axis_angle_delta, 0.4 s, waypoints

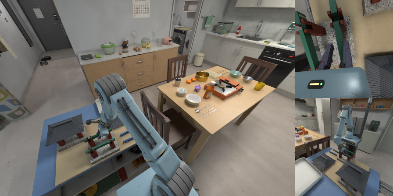R 544 220 130, 0 59 -80, 100 0 0, 27. Base. Camera 13 142 810, 66 -39 -65, -51 -86 0

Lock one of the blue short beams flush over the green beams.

position: 0.2 -4.2 2.8; rotation: 0.98 0.02 0.20 2.5
base: 0.0 0.0 0.0
